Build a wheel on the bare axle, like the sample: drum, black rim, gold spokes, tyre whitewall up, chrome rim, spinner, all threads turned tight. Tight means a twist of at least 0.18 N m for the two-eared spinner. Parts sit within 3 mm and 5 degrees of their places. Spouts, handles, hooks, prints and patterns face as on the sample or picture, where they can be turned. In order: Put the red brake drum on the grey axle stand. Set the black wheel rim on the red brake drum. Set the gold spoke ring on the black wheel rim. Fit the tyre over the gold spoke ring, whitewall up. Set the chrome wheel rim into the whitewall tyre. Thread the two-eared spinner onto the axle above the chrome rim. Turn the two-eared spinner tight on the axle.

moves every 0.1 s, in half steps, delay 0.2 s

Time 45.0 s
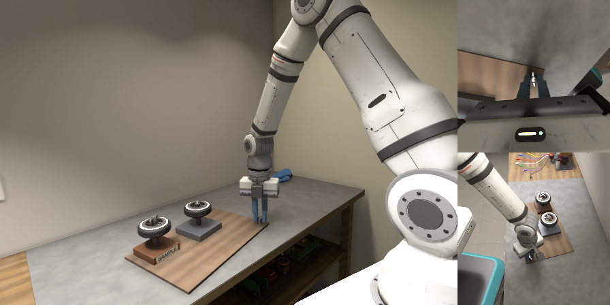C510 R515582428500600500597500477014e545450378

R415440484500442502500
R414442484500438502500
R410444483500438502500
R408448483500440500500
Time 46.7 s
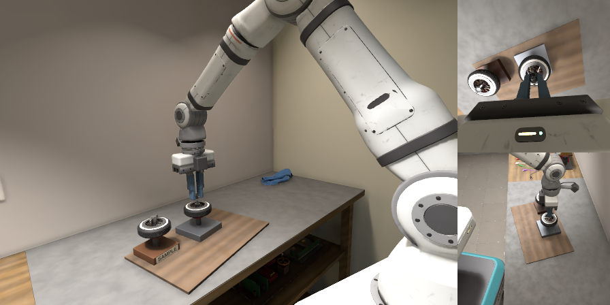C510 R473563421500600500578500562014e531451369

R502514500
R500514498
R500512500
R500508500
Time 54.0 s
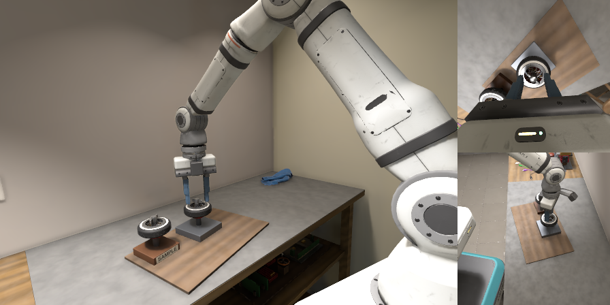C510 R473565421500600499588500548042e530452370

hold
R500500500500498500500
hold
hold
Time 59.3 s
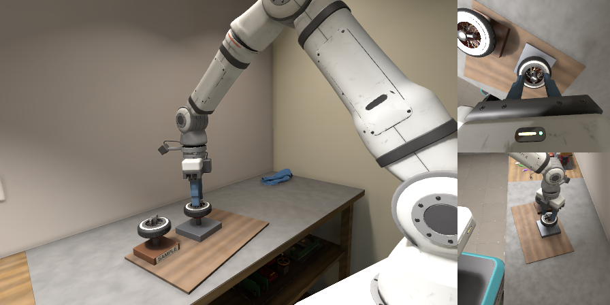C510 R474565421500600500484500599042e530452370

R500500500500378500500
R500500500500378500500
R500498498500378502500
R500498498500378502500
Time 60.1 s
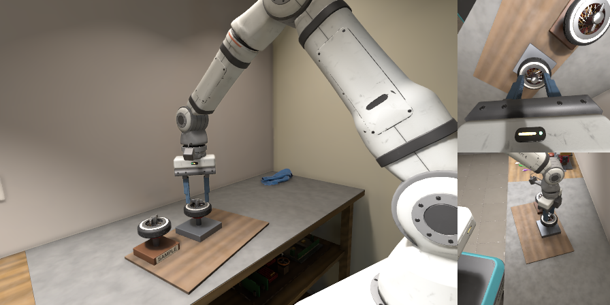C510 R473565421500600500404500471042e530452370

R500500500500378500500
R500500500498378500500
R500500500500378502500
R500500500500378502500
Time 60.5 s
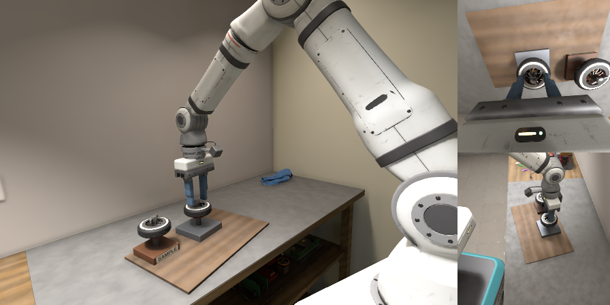C510 R473565421500600500459500409042e530452370

R500500500500378500500
R500498500500378500500
R500500500500380500500
R500500500500380502500
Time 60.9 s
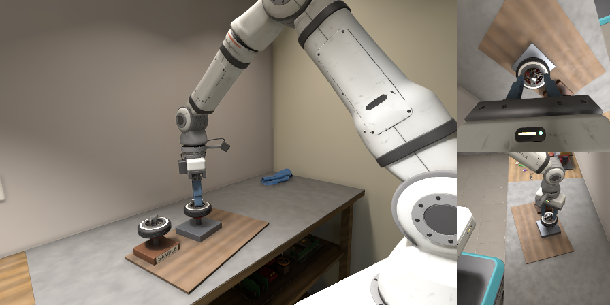C510 R473565421500600500542500409042e530452370

R500500500500378502500
R500500500500378502500
R500498500500378500500
R500500500500378500500
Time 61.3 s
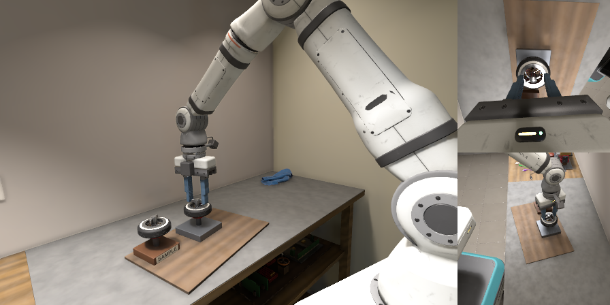C510 R473565421500600500596500472042e530452370

R500500500500382502500
R500500500500402502500
R500498500500428500500
R500500500500460500500
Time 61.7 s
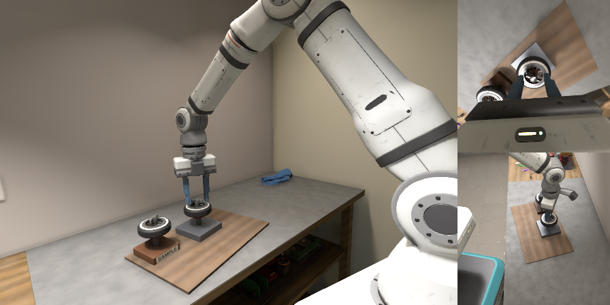C510 R473565421500600500584500554042e530452370

hold
hold
hold
R500498498500500500468
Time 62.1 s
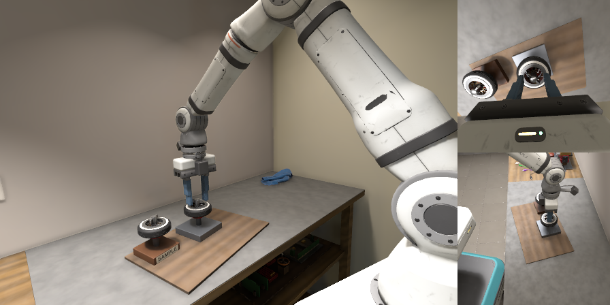C510 R473565421500600500578500563042e530452370

hold
hold
R500500500500502500500
hold
R500500500500504500500
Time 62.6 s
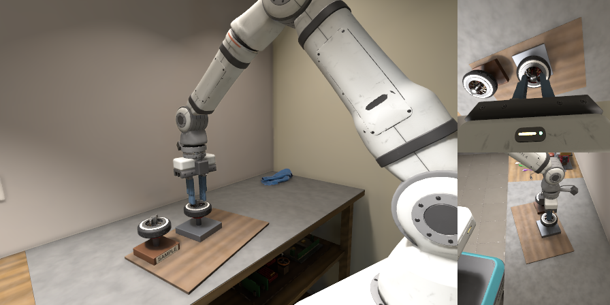C510 R473565420500600500578500563015e530452370

R500500500500522500500
R500502500500548500500
R500504500500582500490
R500506500500608498500
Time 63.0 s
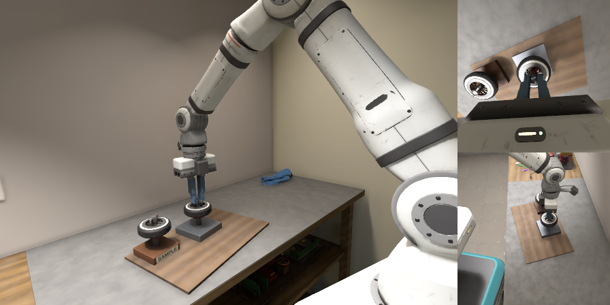C510 R473565420500600500587500550014e530452370

R502508502500622498500
R502512502500626498500
R502512500500626498500
R504512501500626498500
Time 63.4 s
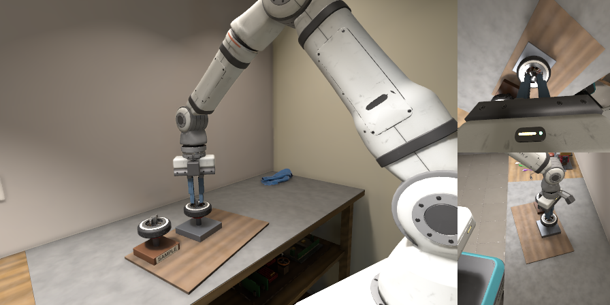C510 R473565420499600500599500483014e530452370

R504512501500626498500
R504512501498628498500
R506512499498628498500
R506512499498626498500
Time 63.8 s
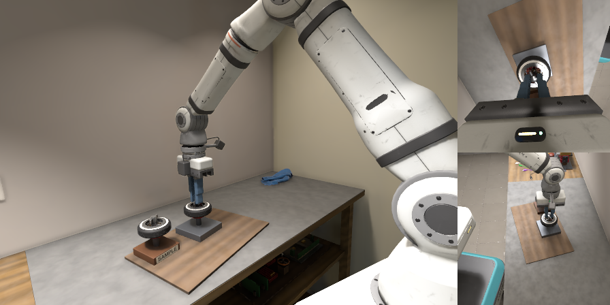C510 R473565421499600500550501413014e530452370

R506512499498626498500
R507512497498626498500
R507512497496626497500
R505512495496624497500
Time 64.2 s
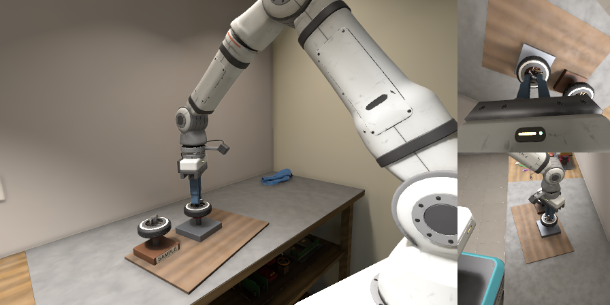C510 R473565421499600501455501411014e530452370

R505512495496612497500
R505510495496596497500
R503510494496586497500
R503510494498584500500
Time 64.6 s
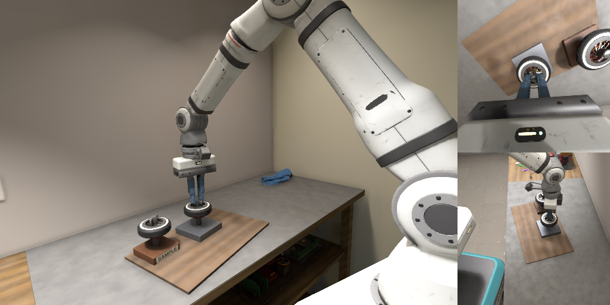C510 R473565421499600501405500468014e530452370

R503510494498584500500
R503510494498586500500
R501510494498586500500
R501510494498584500500
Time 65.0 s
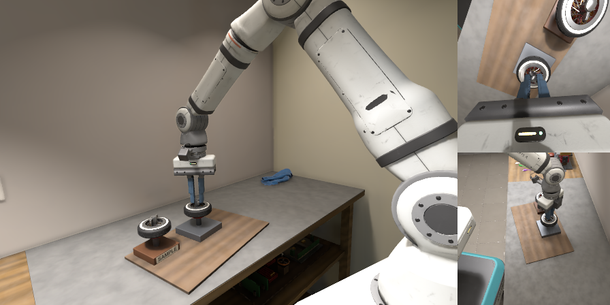C510 R473565421499600501404499527014e530452370

R501510494498584500500
R501510494496584499500
R499510494496584499500
R499510496498584500500
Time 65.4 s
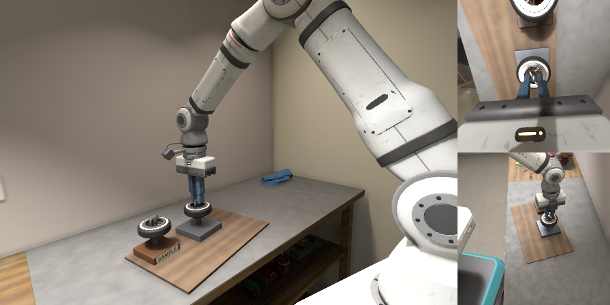C510 R474565421500600501435499576014e530452370

R499510496498584500500
R499510496498586500500
R499510496498586500500
R498510498498584500500
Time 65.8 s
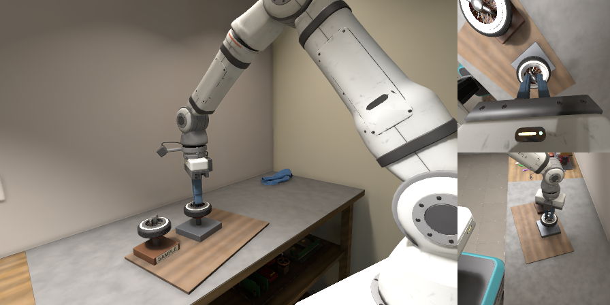C510 R474565421500600501488499599014e530452370

R498510498498584500500
R498510498498580500500
R498510500498552500500
hold
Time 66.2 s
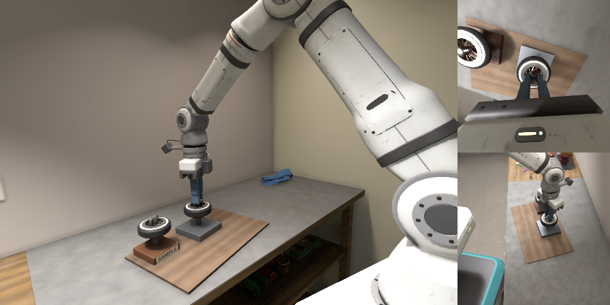C510 R474565421500600501539500592014e530452370

R500510500498504500500
hold
hold
R500504500498498500528
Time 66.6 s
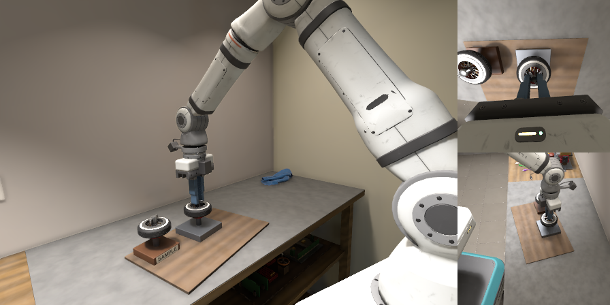C510 R474565421500600500553500585014e530452370

R500500500498494500500
R500498500500476500500
R500498500500454500500
R500500498500420500500
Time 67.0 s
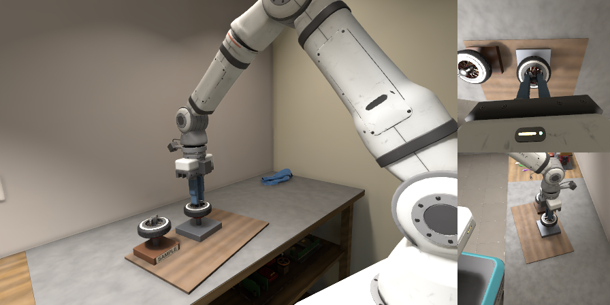C510 R474565421500600500544500590028e530452370

R500500500498394500500
R500500500498382502500
R500500500500380502500
R500500500500378502500
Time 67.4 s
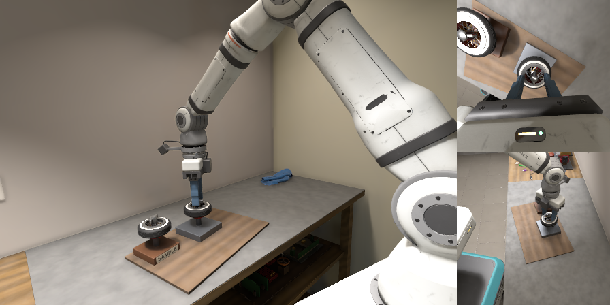C510 R473565421500600500473500596042e530452370

R500500500500378500500
R500500500500378500500
R500500500500378502500
R500498498500378502500
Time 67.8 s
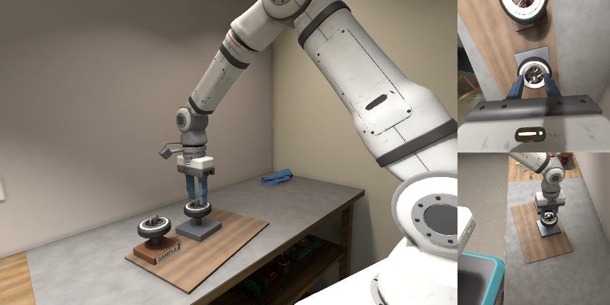C510 R473565421500600500415500553042e530452370

R500500500500378500500
R500500500500378500500
R500500500500380500500
R500500500500380502500
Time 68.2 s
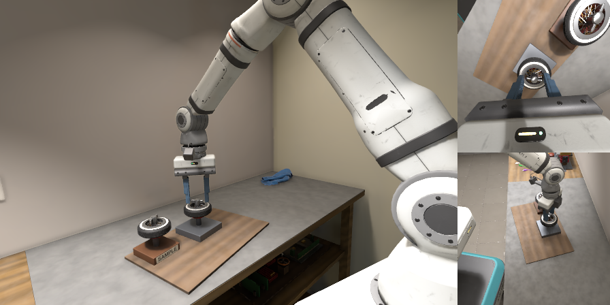C510 R473565421500600500408500460042e530452370

R500500500500378500500
R500500500500378500500
R500500500500378500500
R500500500500378502500
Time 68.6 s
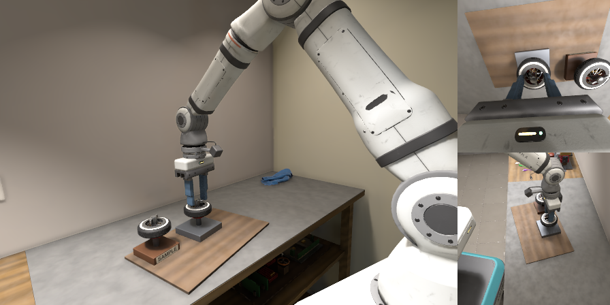C510 R473565421500600500459500409042e530452370

R500500500500378502500
R500500500500378500500
R500498498500378500500
R500498500500378500500
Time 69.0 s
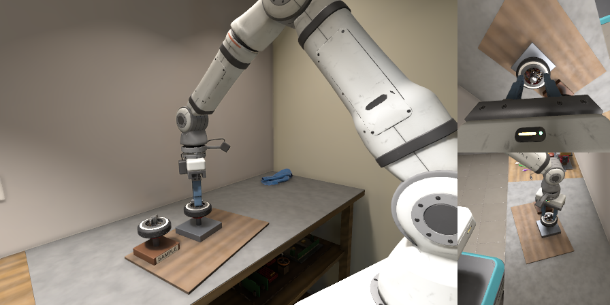C510 R473565421500600500542500409042e530452370

R500500500500380502500
R500500500500380502500
R500500500500378502500
R502498500500378500500
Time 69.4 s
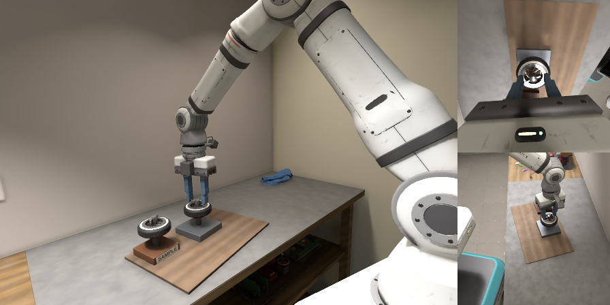C510 R473565421500600500596500471042e530452370

R500500500500382500500
R500500500500402500500
R500500500500428502500
R500500500500460502500
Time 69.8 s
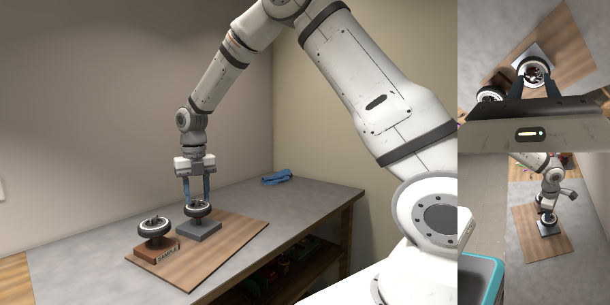C510 R473565421500600500584500554042e530452370

hold
hold
hold
R500498500500500500468
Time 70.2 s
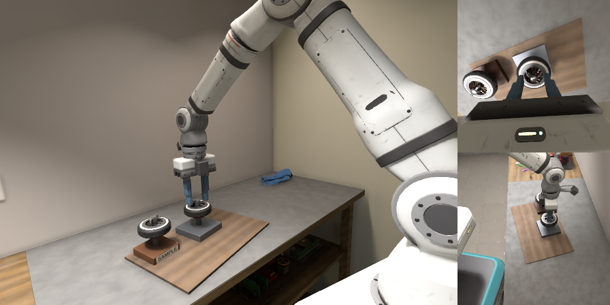C510 R473565421500600500578500563042e530452370

hold
hold
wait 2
R500500498500506500500
R500500498500524498500
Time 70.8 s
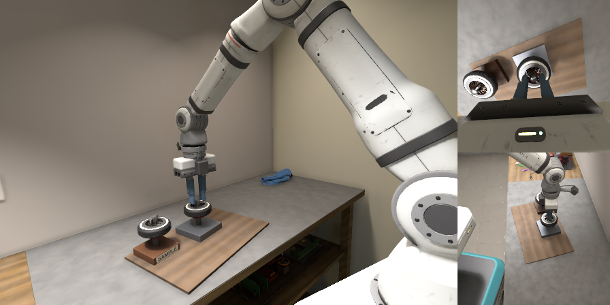C510 R473565421500600500578500563015e530452370

R502500498500544498500
R502504498500564500500
R502506498500576500490
R502508498500582500500
